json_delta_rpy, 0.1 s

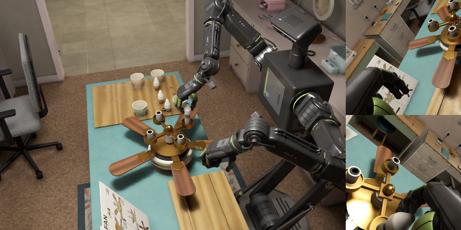R 434 -93 270, 0 0 -100, 100 -1 0, 24, tips 11 26 124, 24 66 125, 6 64 124, -10 43 56, -22 42 51. L 433 345 368, 0 -1 -100, -82 57 0, 49, tips 15 -15 124, 24 -78 125, 6 -79 126, -9 -40 66, -22 -39 60. Base. Camera 709 1088 1220, -14 -77 -63, -98 20 -4

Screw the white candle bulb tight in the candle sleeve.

{"right": {"grip": 0.09}}
